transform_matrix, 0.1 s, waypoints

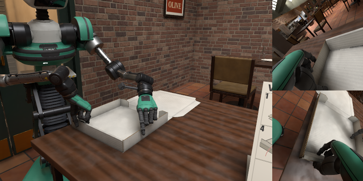R 503 -2 811, 0 -26 -96, 1 96 -26, 2, tips 17 46 123, 15 82 125, 6 43 67, -10 40 60, -21 40 54. L 680 198 810, 24 -15 -96, -81 52 -29, 48, tips 15 -4 124, 15 -91 126, 6 -44 74, -10 -40 66, -21 -39 59. Base. Camera 1228 -200 1182, -79 53 -30, 56 83 0
right matrix: -1.000 0.008 -0.001 0.503 0.008 0.965 -0.263 -0.002 -0.001 -0.263 -0.965 0.811; gripper: 0.002; thumb: 0.017 0.046 0.123; index: 0.015 0.082 0.125; middle: 0.006 0.043 0.067; ring: -0.010 0.040 0.060; little: -0.021 0.040 0.054
left matrix: -0.541 -0.805 0.243 0.680 -0.841 0.520 -0.150 0.198 -0.006 -0.285 -0.958 0.810; gripper: 0.048; thumb: 0.015 -0.004 0.124; index: 0.015 -0.091 0.126; middle: 0.006 -0.044 0.074; ring: -0.010 -0.040 0.066; little: -0.021 -0.039 0.059
base: 0.000 0.000 0.000

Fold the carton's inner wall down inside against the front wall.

right matrix: -1.000 0.006 -0.002 0.506 0.006 0.979 -0.204 -0.002 0.000 -0.204 -0.979 0.810; gripper: 0.000; thumb: 0.019 0.073 0.109; index: 0.018 0.055 0.120; middle: 0.006 0.043 0.064; ring: -0.010 0.041 0.058; little: -0.021 0.040 0.052
left matrix: -0.542 -0.802 0.249 0.678 -0.840 0.519 -0.156 0.196 -0.004 -0.294 -0.956 0.786; gripper: 0.051; thumb: 0.017 0.000 0.124; little: -0.022 -0.039 0.059
